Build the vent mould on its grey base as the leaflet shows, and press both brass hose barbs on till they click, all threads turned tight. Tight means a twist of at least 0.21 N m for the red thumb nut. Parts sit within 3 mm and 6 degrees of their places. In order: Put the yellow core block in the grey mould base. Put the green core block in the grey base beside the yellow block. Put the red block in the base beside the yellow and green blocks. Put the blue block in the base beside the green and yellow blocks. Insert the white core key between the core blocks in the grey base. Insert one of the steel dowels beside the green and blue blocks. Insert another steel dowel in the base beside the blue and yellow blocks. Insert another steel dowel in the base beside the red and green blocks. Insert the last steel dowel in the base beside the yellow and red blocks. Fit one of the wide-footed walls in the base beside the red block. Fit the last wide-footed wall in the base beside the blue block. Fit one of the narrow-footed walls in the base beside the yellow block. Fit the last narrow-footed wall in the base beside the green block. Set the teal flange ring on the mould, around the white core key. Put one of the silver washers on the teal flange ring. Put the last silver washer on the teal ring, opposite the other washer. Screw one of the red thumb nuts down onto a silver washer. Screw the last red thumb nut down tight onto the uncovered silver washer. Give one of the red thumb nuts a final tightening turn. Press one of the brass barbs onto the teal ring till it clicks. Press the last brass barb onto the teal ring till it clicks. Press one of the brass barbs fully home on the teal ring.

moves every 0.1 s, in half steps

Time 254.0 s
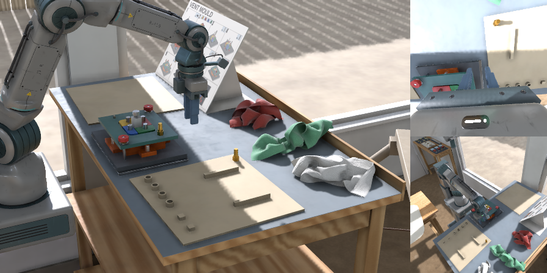C526 R492677651499600501540501408030e418588609

R615530484
R615532484
R606536484499500498500
R588540487
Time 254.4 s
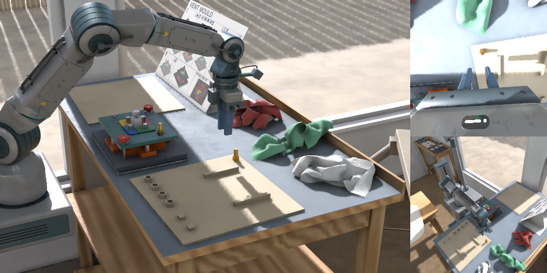C526 R514683647499600501540501408030e437600607

R558542492
R529540496
R506524499
hold
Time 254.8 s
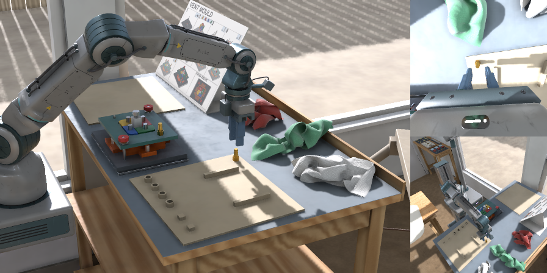C526 R519690647499600500540501408030e444607608

R500500500
R500500500e501502493
hold
hold
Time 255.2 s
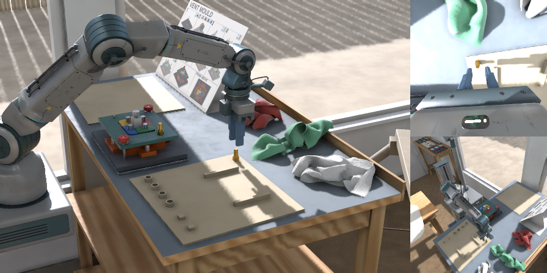C526 R519690647500600501540501408030e444607607

hold
R502516504
R500532504
R500544504
R499542503
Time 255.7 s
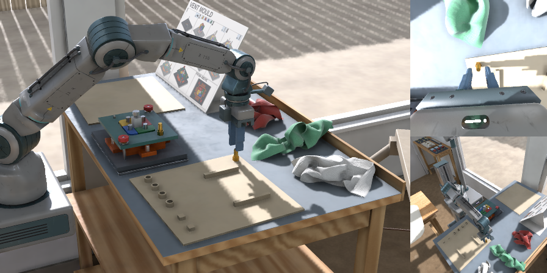C526 R519695647499600500540501408030e446609607

R500534500
R500526500
R500514500
hold
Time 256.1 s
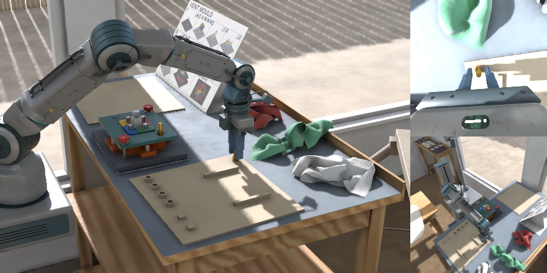C526 R519701648499600500540501408030e447610607

hold
R500498500500500500470
hold
hold
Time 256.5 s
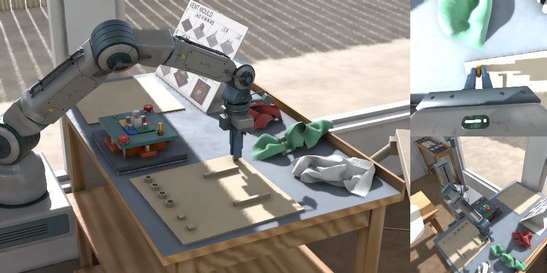C526 R519701648499600500540501408012e447610607

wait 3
R500476500500498500500
R494452501500496500500
R475428509500492500500
R451422517500488500500e451454498
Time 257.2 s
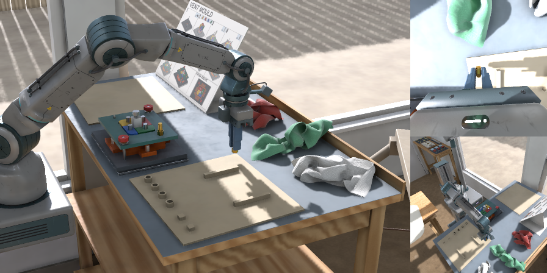C526 R518693648500600501542501409012e444607608

R423434529500486500500e438446499
R405452538500486500500e431442502
R394466542501486502500
R392470543499486503500
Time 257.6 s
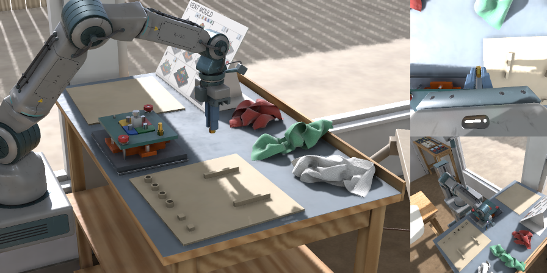C526 R500682655500600501551500414012e431595608

R391470541499486503500
R391470541500486500500
R391470541500486500500
R391470541501486502500
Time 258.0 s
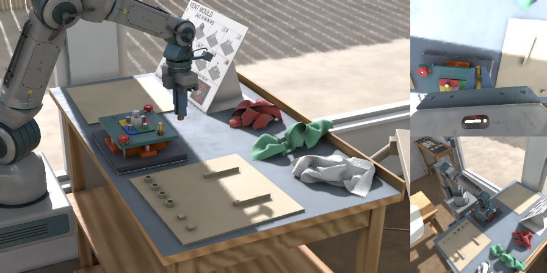C526 R479676663500600500559500419012e413585613

R394470542501484502500
R394470542501486502500
R392468543501486502500
R392470543499486503500
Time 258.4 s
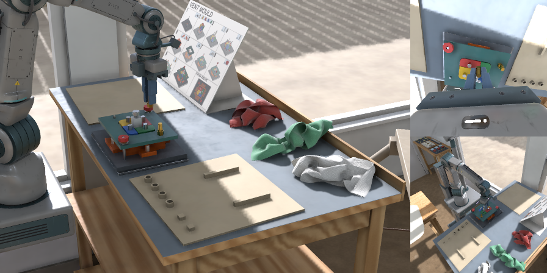C526 R457670672500600500567501426012e392579622

R394472542499486503500e360496579
R398482541500486500500e365508575
R414512534500486500500e405510548
R436540524501488502500e459504516
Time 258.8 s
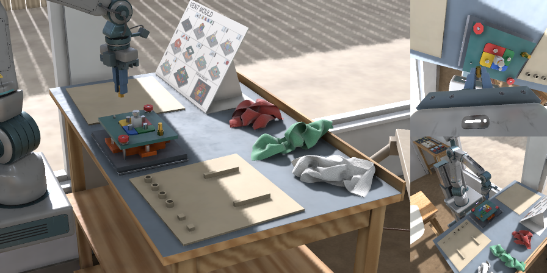C526 R437667680500600500574500433012e367579636

R468552512501492502500
R487544506
R496524502
R502510499
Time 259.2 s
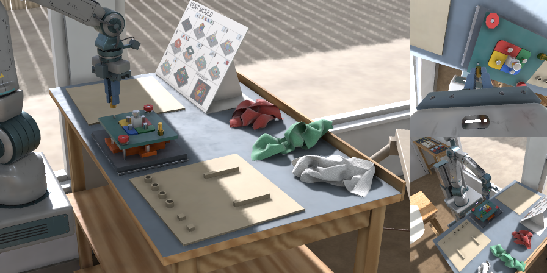C526 R433676682499600500576501435012e369579635

hold
hold
R500498500
R498510501
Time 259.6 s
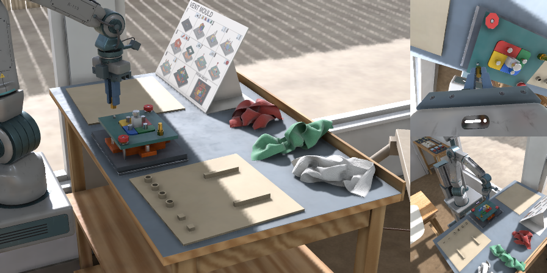C526 R433676682499600500576501435012e369579635

R499532503
R499542503
R501534502502500499500
R499516503
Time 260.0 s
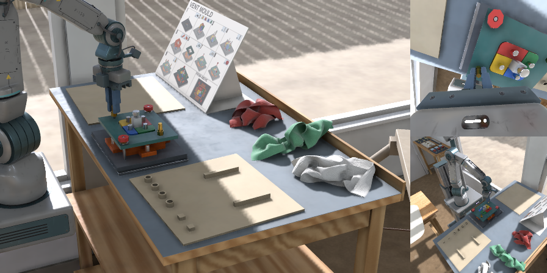C526 R433683682499600500576501435012e377578631

R498506501
hold
hold
hold
R499510498
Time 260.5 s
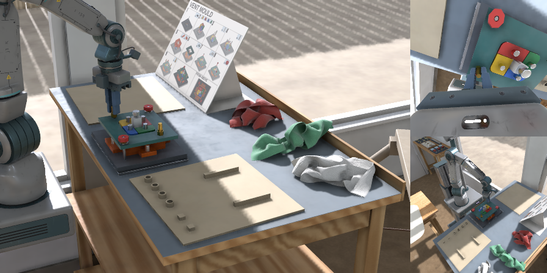C526 R432683683500600501576501435012e378578631

R500522500
R502528499
R500530500
R499532498
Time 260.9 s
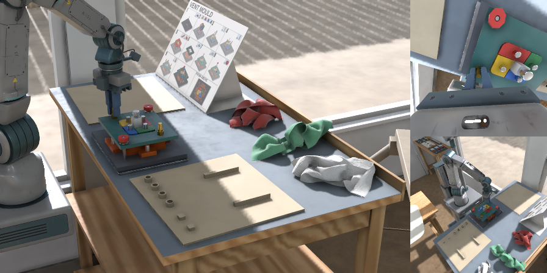C526 R433685683500600500576500435012e388578625

hold
hold
R499514498500500500500
R499500498
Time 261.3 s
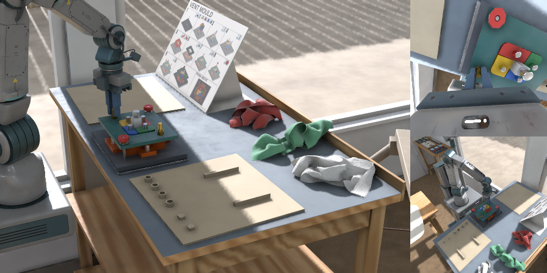C526 R433685683499600500576501435012e388578625

R499496498
hold
hold
hold
hold
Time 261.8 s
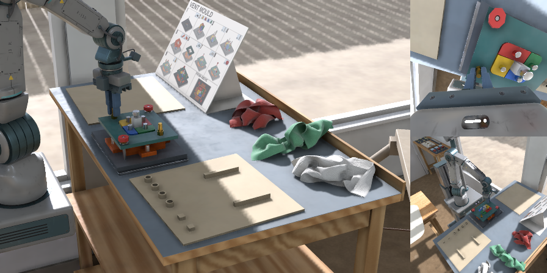C526 R433685683500600500576500435012e380578630

R499496498500500500510
R499496498500500500508
hold
R501500502
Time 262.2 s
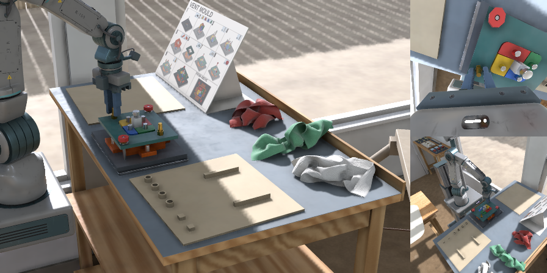C526 R432684682500600500576500435020e379578631

R500490500
R500470500
R507446495
R518428486
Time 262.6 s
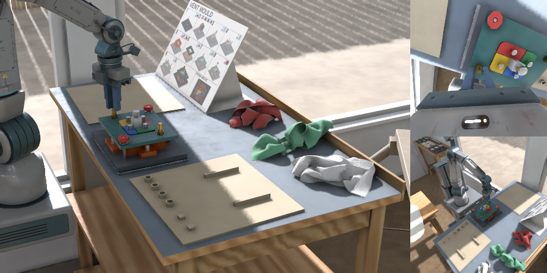C526 R433679682500600500576500436020e371579635

R540434467500500500510
R561458449e516498493
R578484435e551494477
R587494429e570494465
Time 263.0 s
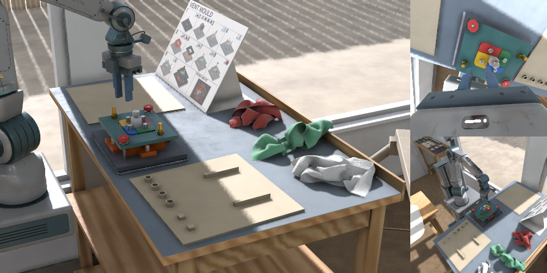C526 R444669673500600501576501436030e372579634

R586494432e575496456
R586494432
R581500436
R571510442
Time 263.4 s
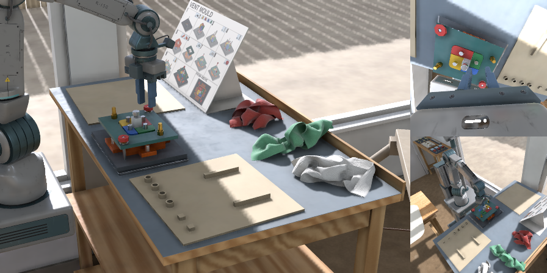C526 R461669660500600501576501435030e386578624

R550522460
R528530479
R510528493e530506478
hold
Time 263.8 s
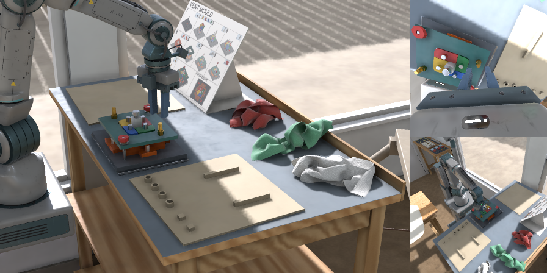C526 R468674654500600500576501436030e396580618

hold
hold
hold
R501516502
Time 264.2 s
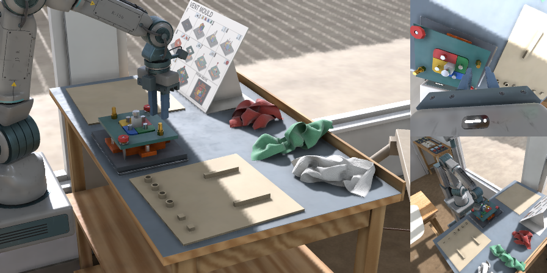C526 R468674654500600500576500435030e396580617

R502532504498500501500
R500542504
R501540502
R498532501
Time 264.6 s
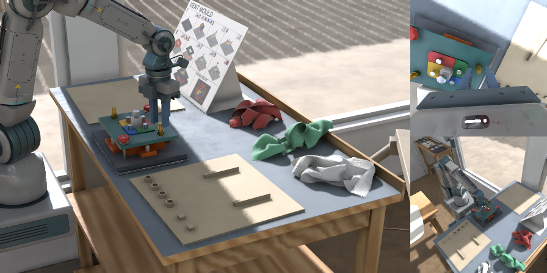C526 R468681655499600499576500436030e401581615

R500522500
R500512500
hold
hold
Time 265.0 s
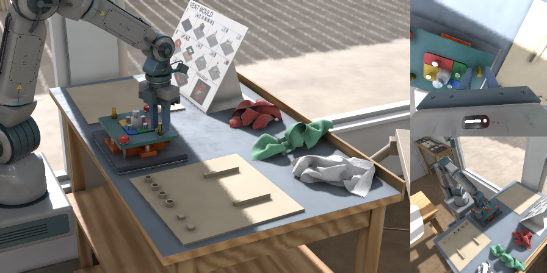C526 R468684655500600500576500435030e403582614

R500500500502500499470
hold
R500500500500500500500
hold
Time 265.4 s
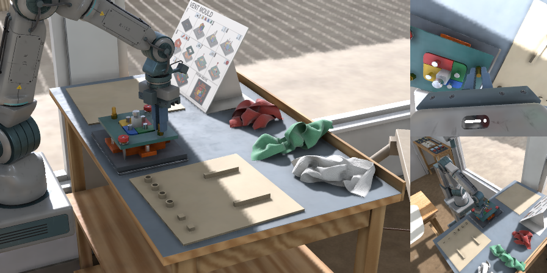C526 R468684655500600500576500435013e403582614

hold
hold
R500498500
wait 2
R500496500500500500510
R500496500500500500508
hold
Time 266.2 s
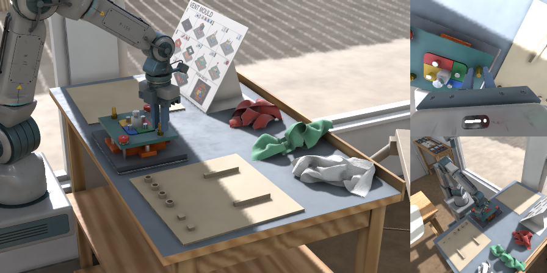C526 R468684655500600500576500435021e403582614

hold
R499490498
R498468501
R498442501500500500540
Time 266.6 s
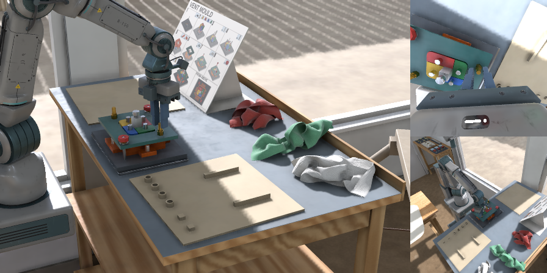C526 R468680655500600500576500435021e401581615

R497418499500500500540
R486406493500500500535
R466404487
R448416481
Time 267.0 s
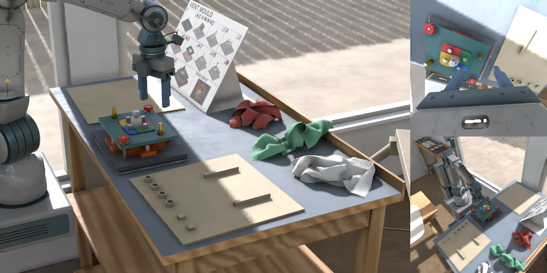C526 R463662653500600500577500436070e386578624

R443432479
R450450481
R462466484e444510547
R478480490
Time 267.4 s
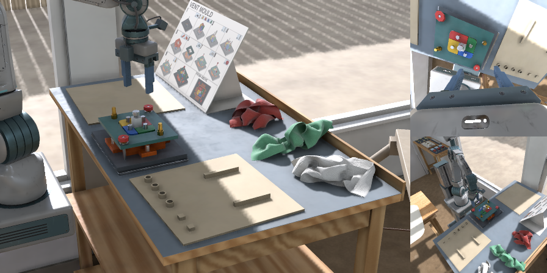C526 R454652650500600500577500436070e369579637

R489492496
hold
hold
hold
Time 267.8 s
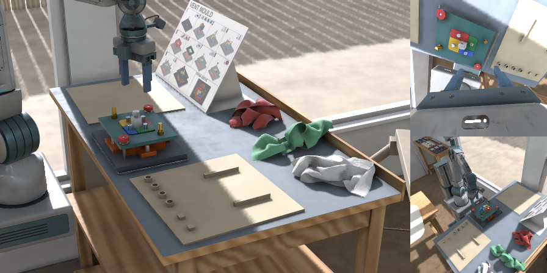C526 R454652650500600500577500436070e367580639

hold
hold
hold
hold
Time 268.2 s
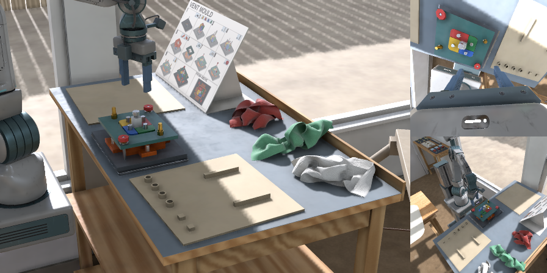C526 R454652650500600500577500436070e367580639

hold
hold
hold
hold
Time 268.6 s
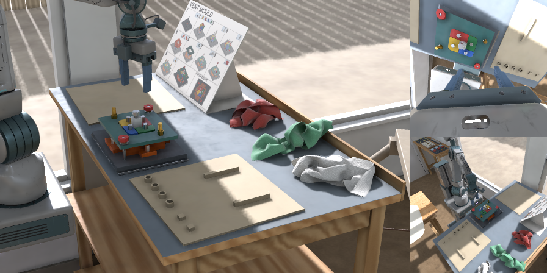C526 R454652650500600500577500436070e367580639

done
